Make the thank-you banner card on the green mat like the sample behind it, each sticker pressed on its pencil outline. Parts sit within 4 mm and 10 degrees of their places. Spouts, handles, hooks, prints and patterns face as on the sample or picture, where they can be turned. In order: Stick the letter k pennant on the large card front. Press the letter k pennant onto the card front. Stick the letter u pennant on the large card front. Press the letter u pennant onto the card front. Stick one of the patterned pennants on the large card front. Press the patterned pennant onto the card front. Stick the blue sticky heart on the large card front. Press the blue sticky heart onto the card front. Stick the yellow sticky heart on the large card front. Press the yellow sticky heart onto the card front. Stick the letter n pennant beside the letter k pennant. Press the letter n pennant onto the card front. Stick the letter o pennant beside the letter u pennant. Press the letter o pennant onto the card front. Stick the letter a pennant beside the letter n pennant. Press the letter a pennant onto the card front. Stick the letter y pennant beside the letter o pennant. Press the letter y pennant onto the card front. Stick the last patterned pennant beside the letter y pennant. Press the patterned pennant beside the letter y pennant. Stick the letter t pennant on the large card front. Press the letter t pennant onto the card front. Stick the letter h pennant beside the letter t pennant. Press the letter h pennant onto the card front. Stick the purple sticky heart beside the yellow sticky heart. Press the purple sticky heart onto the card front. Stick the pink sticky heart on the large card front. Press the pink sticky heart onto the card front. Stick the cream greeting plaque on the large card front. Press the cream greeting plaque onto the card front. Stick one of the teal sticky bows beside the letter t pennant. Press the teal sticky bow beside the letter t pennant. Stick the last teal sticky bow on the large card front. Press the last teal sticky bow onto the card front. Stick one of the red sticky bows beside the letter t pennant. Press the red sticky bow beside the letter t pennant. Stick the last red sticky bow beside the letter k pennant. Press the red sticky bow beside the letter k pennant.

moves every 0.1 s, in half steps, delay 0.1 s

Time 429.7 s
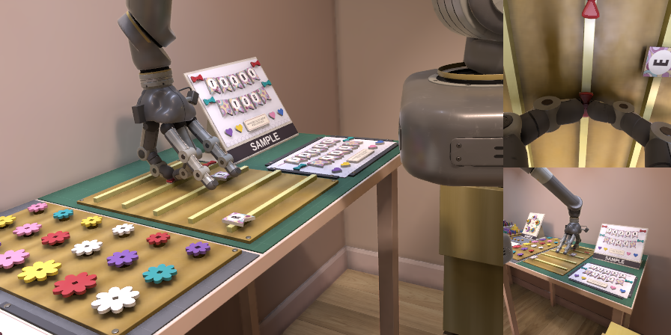C518 R457578487505600496581494441003t500484658i530623658m500510660r470620661e489453416

Ri500492506r500497502
Rr500495504
Ri500494504r500493505
Ri500495503
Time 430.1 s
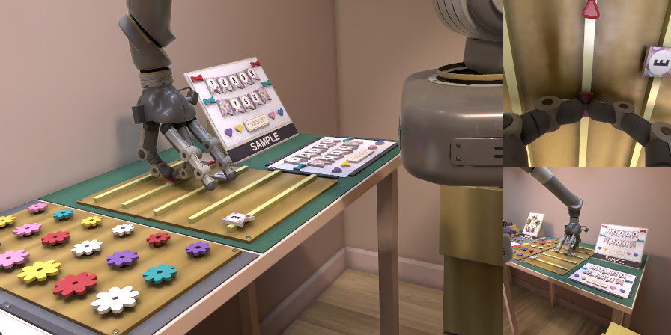C518 R457578487505600496581494441003t500485658i530615665m500510660r470617663e489453416

R500498500
R500494500
R500488500
R502482500
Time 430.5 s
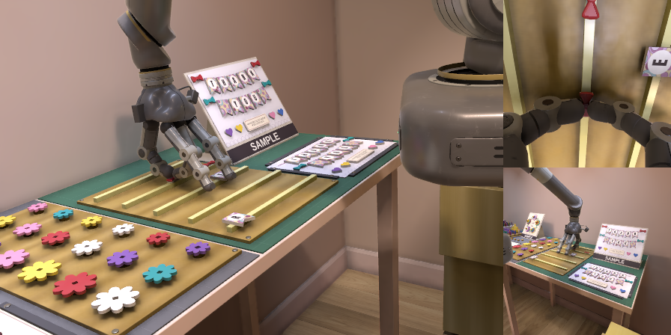C518 R457577487505600496581494441003t500485658i530611667m500510660r470611667e489453416

R508470499
R522460500
R554464501
R583476503
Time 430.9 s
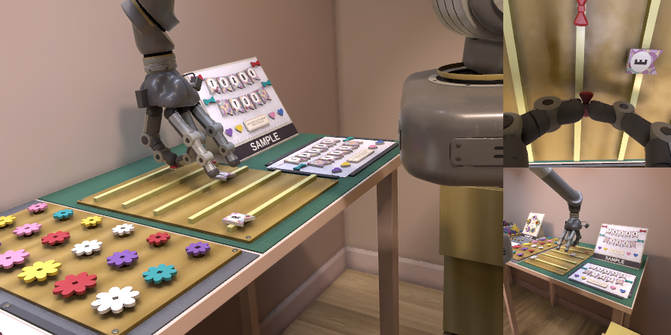C518 R461570487504600497581494441003t500485658i530611667m500510660r470611667e492448414

R597488512
R602496523
R600500538
R594500548
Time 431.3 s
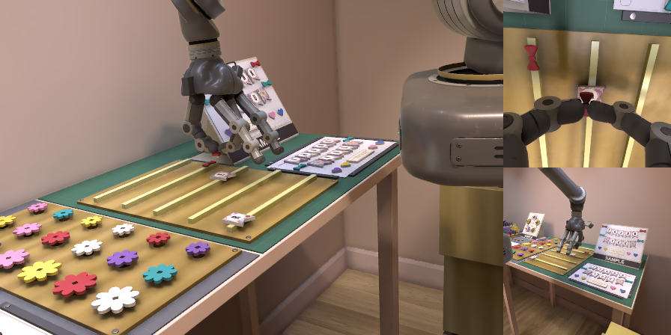C518 R482568491504600496581495441003t500485658i530611667m500510660r470611667e499439416

R589504557
R582512561
R567530552
R549544538
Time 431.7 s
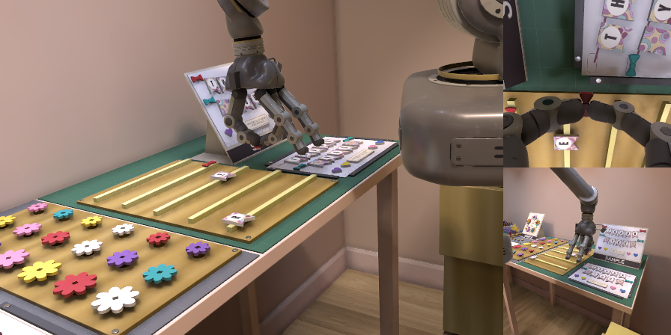C518 R501570503504600496581494441003t500485658i530611667m500510660r470611667e503437428

R528540522
R509528507
R502514500
R500504500
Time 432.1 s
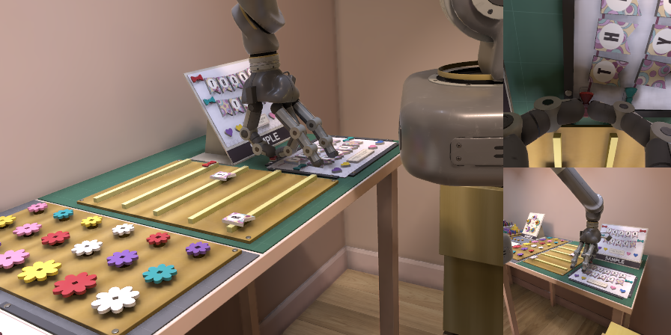C518 R507578507505600496581494441002t500485658i530611667m500510660r470611667e501442437

hold
hold
R498506500
R498512500
R500514500
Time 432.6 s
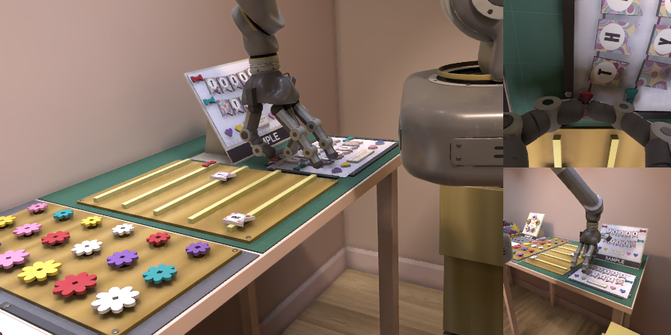C518 R507578507505600496581494441002t500485658i530611667m500510660r470611667e501443437

R500512500
R500508500
R500504500
hold
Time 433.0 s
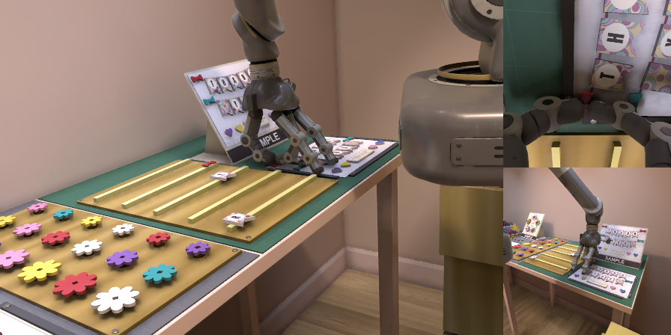C518 R506581507505600496581494441003t500485658i530611667m500511660r470611667e500444438

R500502498t500501499r500499501
Rt500501500m500499500r500499500
Rt500499500m500501500r500500499
Rt500498500m500502500r500501500
Rt500496500m500504500
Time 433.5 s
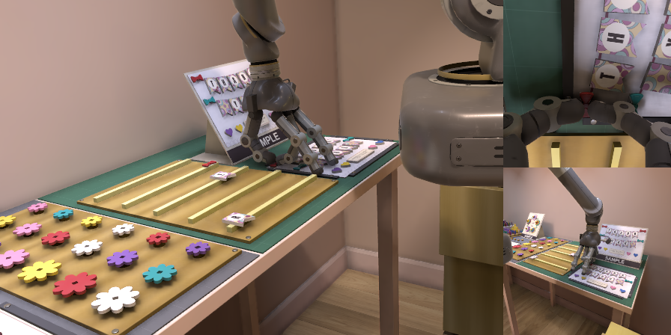C518 R506581507505600496581494441003t500485658i530611667m500511660r470610667e500444438

hold
hold
Rt500497501r500499500
Rr500500499
hold
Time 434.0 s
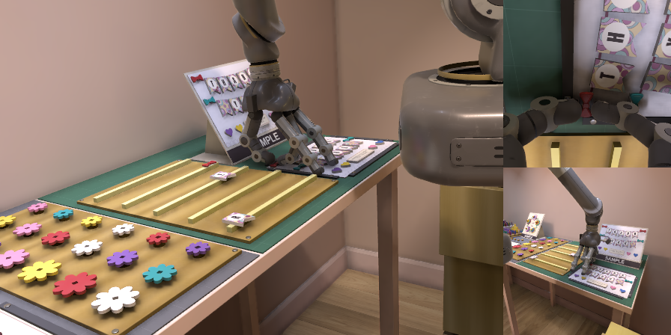C518 R506581507505600496581494441009t500482657i530611667m500514660r470612667e500444438

Rt500498501r500500499
hold
hold
R500492500502500500500
R502484500502500502500r500500501
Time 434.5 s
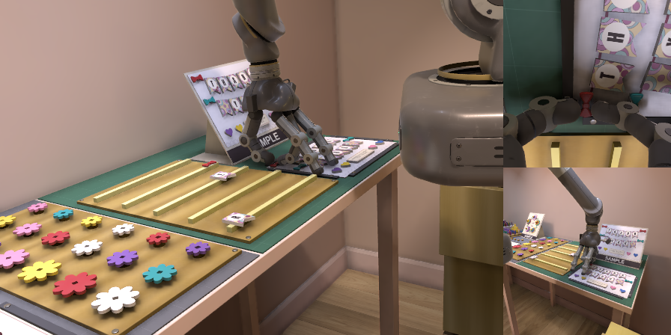C518 R506581507505600496581494441011t500481658i530611667m500515660r470611667e500444438

R509484493t500501500i500505497m500501500r500505498
R517490490498500498500t500502500i500509494r500509494
R515498491i500509493r500509493
R511508491i500509493r500506495
